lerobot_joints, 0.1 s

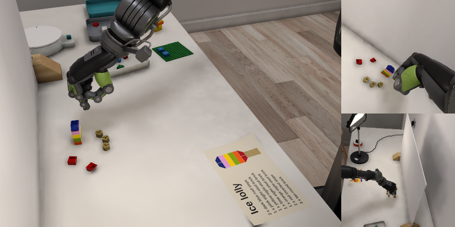R joints 119 18 34 78 93 28 -115, 646 -63 81, 5 6 -100, 100 1 5, 0, tips 27 49 79, 20 57 111, 6 51 74, -12 47 66, -28 44 62. Torso joints 672. Camera 581 559 520, -13 -78 -61, -98 18 -1
{"j1.pos": 119.4, "j2.pos": 18.1, "j3.pos": 34.5, "j4.pos": 78.1, "j5.pos": 92.8, "j6.pos": 28.0, "j7.pos": -115.3, "grip.pos": 0, "thumb_x.pos": 26.9, "thumb_y.pos": 49.2, "thumb_z.pos": 79.3, "index_x.pos": 20.2, "index_y.pos": 56.8, "index_z.pos": 110.9, "middle_x.pos": 5.9, "middle_y.pos": 50.5, "middle_z.pos": 74.5, "ring_x.pos": -11.9, "ring_y.pos": 47.0, "ring_z.pos": 66.0, "little_x.pos": -28.1, "little_y.pos": 44.1, "little_z.pos": 62.2, "t1.pos": 671.8}

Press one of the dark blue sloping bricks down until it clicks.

{"j1.pos": 119.4, "j2.pos": 17.7, "j3.pos": 34.1, "j4.pos": 78.0, "j5.pos": 92.0, "j6.pos": 27.6, "j7.pos": -114.2, "grip.pos": 0, "thumb_x.pos": 23.2, "thumb_y.pos": 47.0, "thumb_z.pos": 76.5, "index_x.pos": 20.5, "index_y.pos": 53.5, "index_z.pos": 110.2, "middle_x.pos": 6.6, "middle_y.pos": 49.9, "middle_z.pos": 71.4, "ring_x.pos": -11.6, "ring_y.pos": 46.7, "ring_z.pos": 64.3, "little_x.pos": -26.6, "little_y.pos": 43.6, "little_z.pos": 59.3, "t1.pos": 671.8}
